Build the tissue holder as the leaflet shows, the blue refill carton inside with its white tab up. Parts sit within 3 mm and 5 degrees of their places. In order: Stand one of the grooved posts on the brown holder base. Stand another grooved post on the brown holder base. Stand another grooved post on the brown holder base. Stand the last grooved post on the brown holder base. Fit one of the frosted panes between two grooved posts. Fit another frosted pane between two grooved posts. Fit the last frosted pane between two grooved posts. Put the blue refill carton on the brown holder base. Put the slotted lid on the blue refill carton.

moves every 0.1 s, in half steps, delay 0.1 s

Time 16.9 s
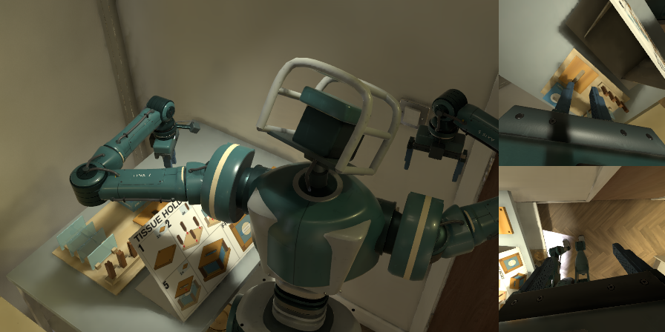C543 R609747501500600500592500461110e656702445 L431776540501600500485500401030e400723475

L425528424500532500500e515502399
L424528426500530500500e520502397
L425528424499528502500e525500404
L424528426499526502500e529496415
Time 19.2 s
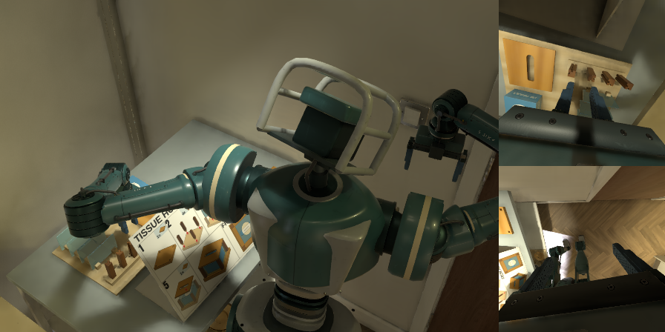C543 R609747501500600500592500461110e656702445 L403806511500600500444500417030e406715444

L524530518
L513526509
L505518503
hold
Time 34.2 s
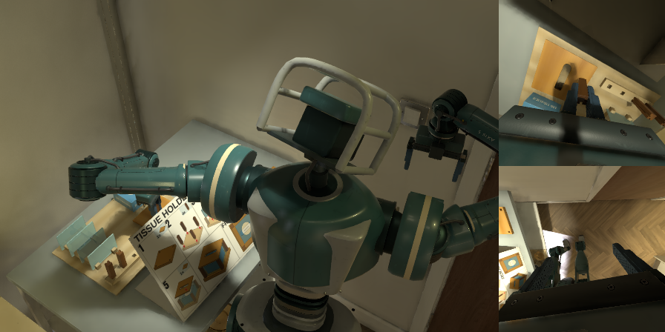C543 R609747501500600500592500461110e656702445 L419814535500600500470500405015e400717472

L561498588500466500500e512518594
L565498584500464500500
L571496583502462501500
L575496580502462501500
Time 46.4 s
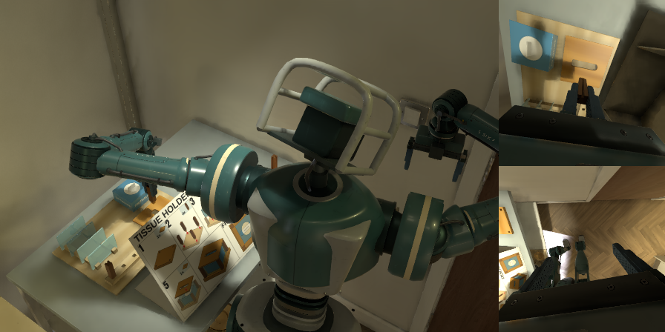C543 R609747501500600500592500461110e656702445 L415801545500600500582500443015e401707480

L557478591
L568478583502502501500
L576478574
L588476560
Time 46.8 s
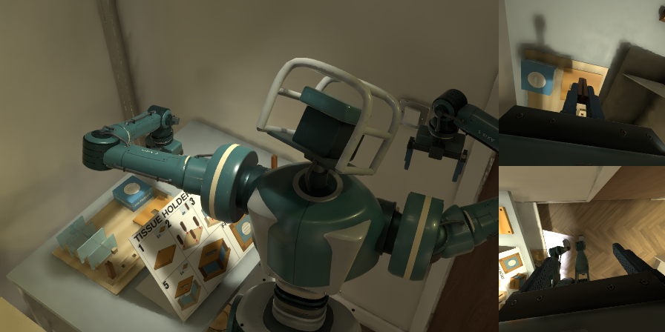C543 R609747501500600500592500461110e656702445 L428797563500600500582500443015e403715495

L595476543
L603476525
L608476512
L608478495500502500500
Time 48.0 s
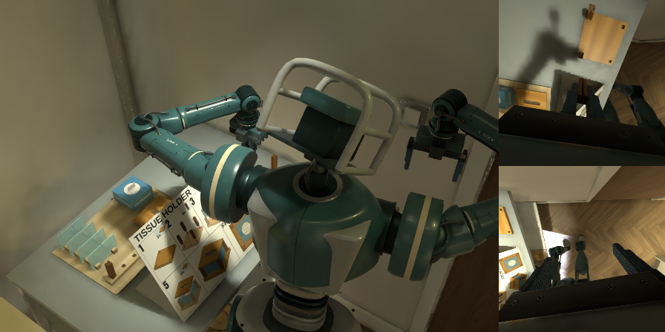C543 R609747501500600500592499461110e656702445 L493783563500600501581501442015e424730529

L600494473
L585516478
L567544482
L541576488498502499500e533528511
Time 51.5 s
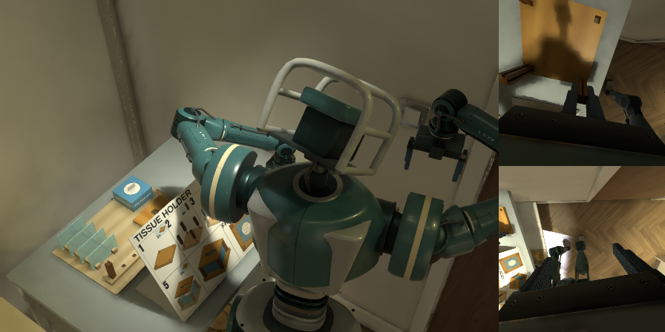C543 R609747501500600500592500461110e656702445 L517822557500600501581501441015e450737544

L500514500
hold
hold
hold
L500502500500500500515
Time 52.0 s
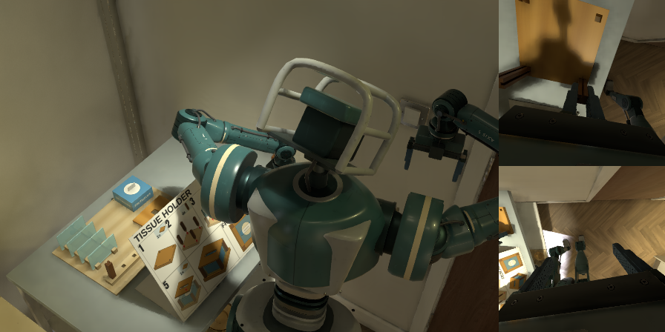C543 R609747501500600500592500461110e656702445 L517824557500600501581501441015e450738544

hold
hold
hold
L500492500
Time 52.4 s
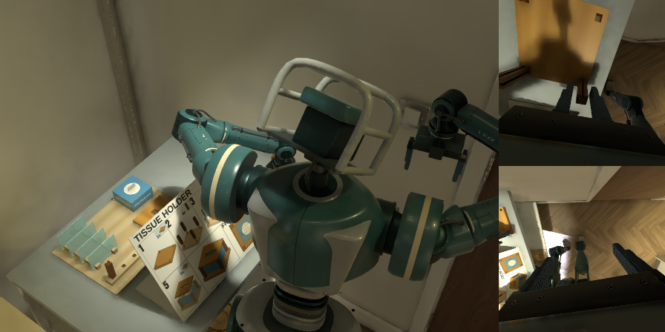C543 R609747501500600500592500461110e656702445 L517824557500600501581501441030e450738544

L500476500
L500452500
L497426501500502500500
L485412506500506500500e471454495
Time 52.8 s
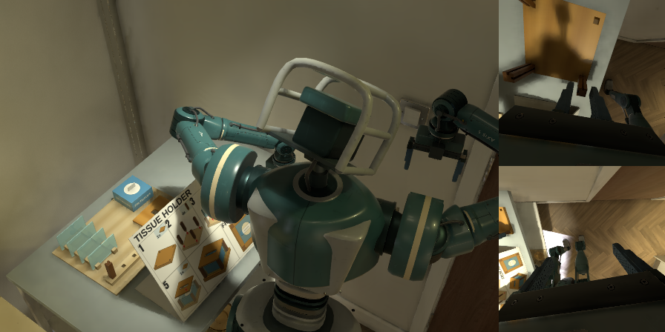C543 R609747501500600500592500461110e656702445 L517817557500600501580501441030e449736544

L468406512500512500500e457450487
L446418518500516500500e446458477
L426434526500518500500e434466466
L413450530500518500500
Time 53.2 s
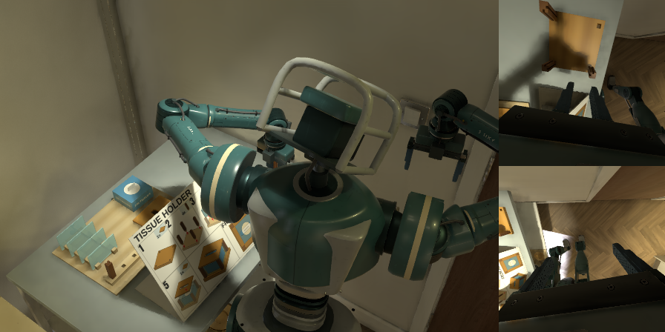C543 R609747501500600500592500461110e656702445 L509799559500600501575501434030e440727541

L407460531499520502500
L404464534499522502500
L403464535500522500500
L404464534500524500500
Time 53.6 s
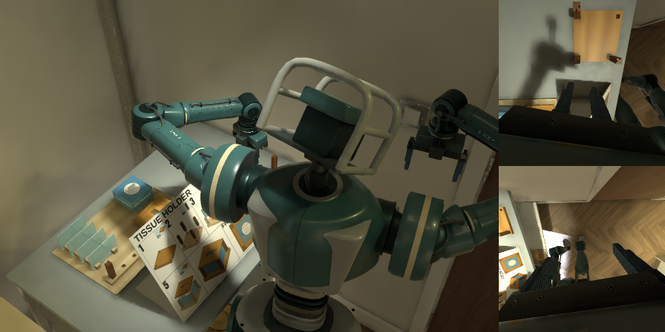C543 R609747501500600500592500461110e656702445 L489790566500600501564500423030e426723531

L402464533499526502500
L402466528499526502500
L399468522502526501500
L398472510502528501500
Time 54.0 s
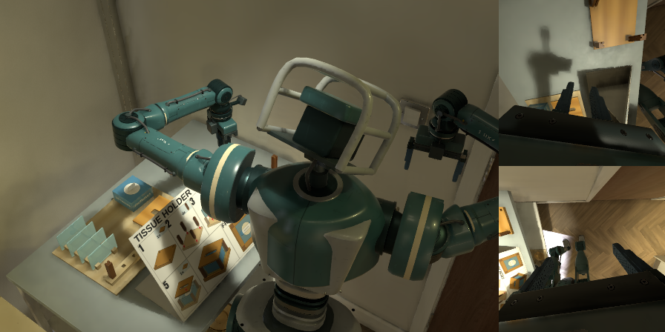C543 R609747501500600500592500461110e656702445 L468783572501600500549500413030e416721521

L396476498500530500500
L397484484499530502500
L401490468499528502500
L406498451499528502500e467508415
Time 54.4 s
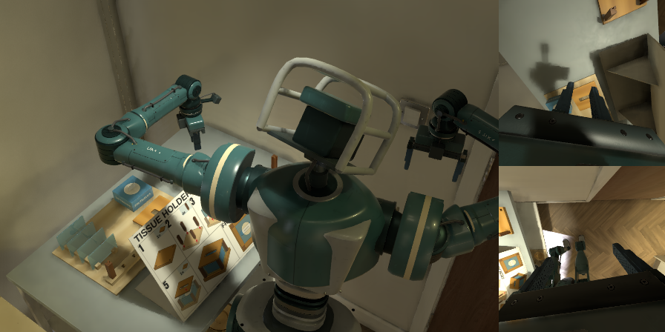C543 R609747501500600500592500461110e656702445 L446778570501600500529500404030e408721508

L414506437500530500500e471512408
L424512426500530500500e475512404
L433516419500530500500e480508400
L440522414499530502500e487506399
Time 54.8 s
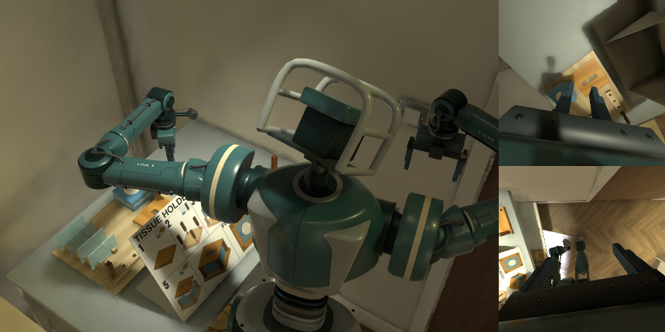C543 R609746501500600500592500461110e656702445 L429780556501600500508500400030e401723489

L445524410499530502500e494508394
L447524409500528500500e502502396
L447524409500528500500e510500396
L447524409499528502500e517502400
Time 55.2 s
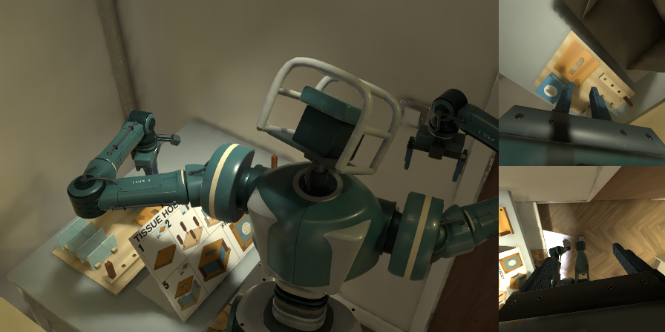C543 R609747501500600500592500461110e656702445 L417785537501600500487501401030e400724467

L447524409499526502500
L447524409500524500500
L448524407500524500500e535496412
L452522417500522500500e532486429
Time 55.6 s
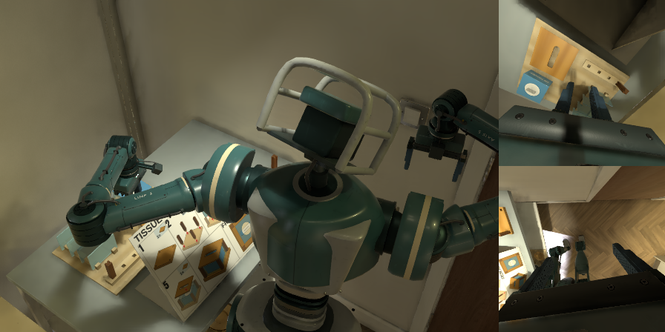C543 R609747501500600500592500461110e656702445 L406790518500600500468501405030e405724446

L460520432500518500500e523440458
L467518440497514501500e514380492
L467518440498514499500e513350526
L459522429500516500500e518360542
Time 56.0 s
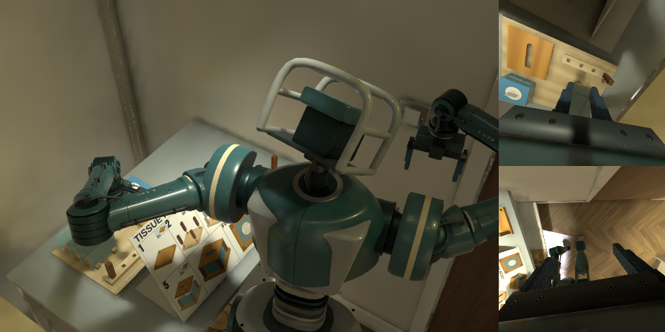C543 R609746501500600500592500461110e656702445 L398794503500600500456500410030e410711436

L454530422502516501500e517404539
L458544431502514501500e504454534
L471554450500512500500e489492533
L483556472499510502500e480508539
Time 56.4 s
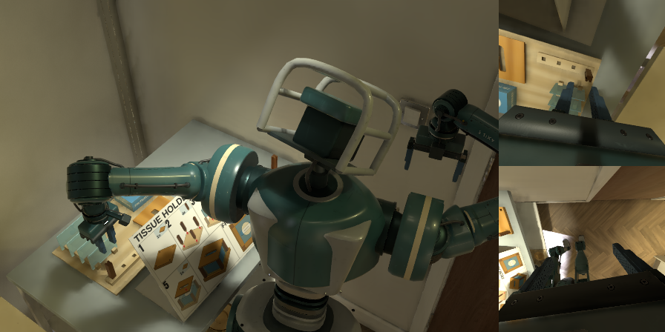C543 R609747501500600500592500461110e656702445 L390802488500600500447501415030e413690444

L492550486499506502500e480512539
L497536494e485512528
L499522497500502500500e491512513
L500510500
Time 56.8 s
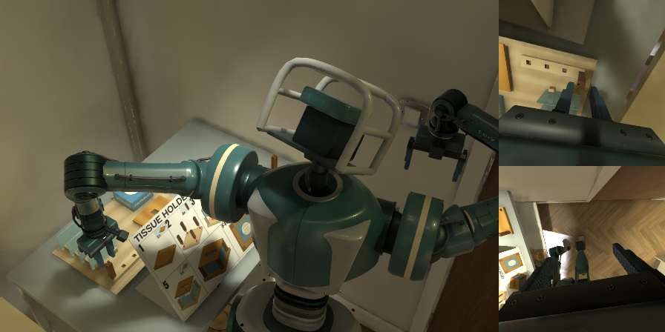C543 R609746501500600500592500461110e656702445 L388811485500600500443500418030e409693451

hold
hold
hold
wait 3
L499514502500498500500
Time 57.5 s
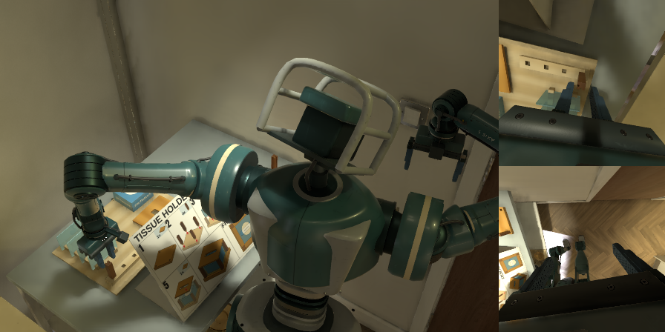C543 R609747501500600500592500461110e656702445 L388812485500600500443500418030e408693451

L501530503
L501542503500498500500
L500544500
L500534500
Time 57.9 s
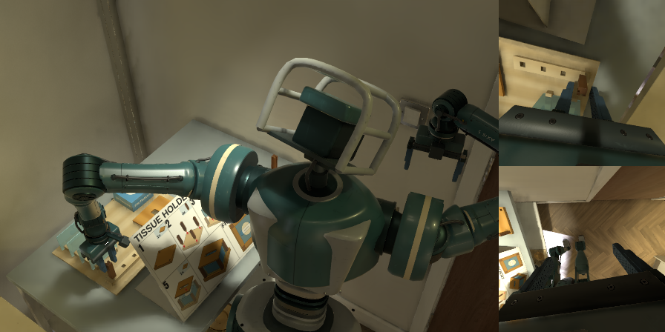C543 R609747501500600500592500461110e656702445 L388819486500600500444500417030e406697454

L500522500
L500510500
hold
hold
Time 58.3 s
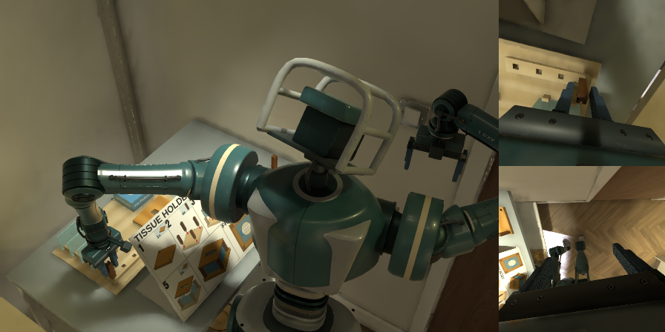C543 R609747501500600500592500461110e656702445 L388823486500600500444500417030e405701456

L500500500500500500470
hold
hold
hold
hold
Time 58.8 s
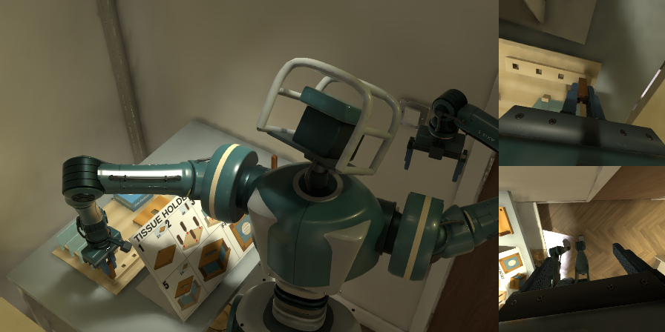C543 R609747501500600500592500461110e656702445 L388823486500600500444500417016e405701456

hold
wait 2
L500484500
L502466501
L506456510500498500500
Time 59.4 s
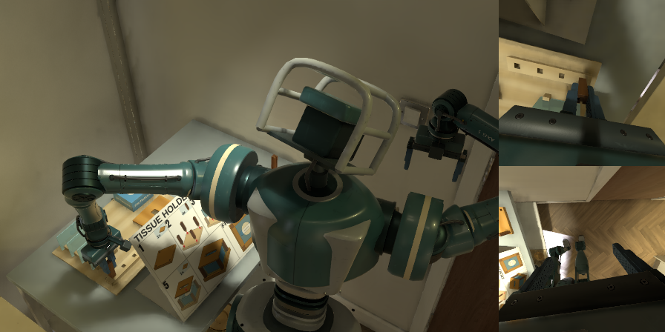C543 R609747501500600500592500461110e656702445 L388821486500600500444500417015e405700456

L512460525500496500500
L521472553500492500500
L533484577500488500500
L542488594500486500500
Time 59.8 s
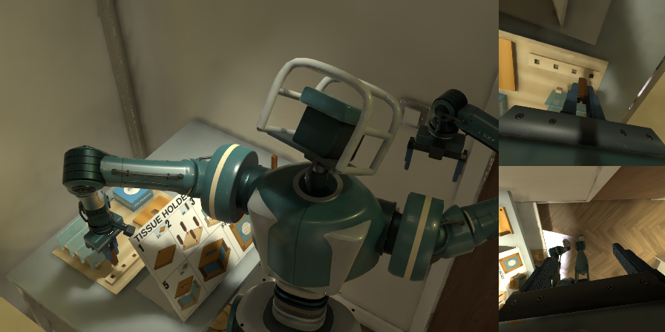C543 R609747501500600500592500461110e656702445 L392813494500600500448500415015e407694457

L545488600500484500500
L544488602500480500500
L544488602500478500500
L545488605501478498500
